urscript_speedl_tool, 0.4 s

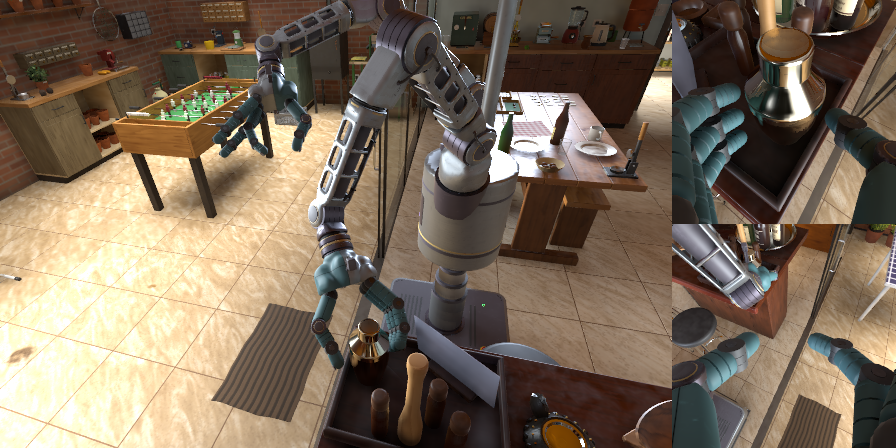R -189 421 999, 12 57 -81, -99 0 -14, 67, tips 0 -49 232, 37 164 207, 0 46 234, -37 164 207. L 29 726 524, 25 54 -80, -96 1 -29, 114, tips 0 73 232, 37 -69 235, 0 -69 235, -37 -69 235. Camera 805, -3 58 81, 100 6 0

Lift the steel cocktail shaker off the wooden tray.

speedl(in_tool([0.000, 0.000, 0.000, 0.00, 0.00, 0.00]), a=5) # right
rq_move(170) # right
set_thumb([0.000, 0.000, 0.000]) # right
set_index([0.000, 0.000, 0.000]) # right
set_middle([0.000, 0.000, 0.000]) # right
set_ring([0.000, 0.000, 0.000]) # right
speedl(in_tool([-0.001, 0.000, 0.022, 0.01, -0.02, -0.01]), a=5) # left
rq_move(111) # left
set_thumb([0.000, 0.000, 0.000]) # left
set_index([0.000, 0.000, 0.000]) # left
set_middle([0.000, 0.000, 0.000]) # left
set_ring([0.000, 0.000, 0.000]) # left
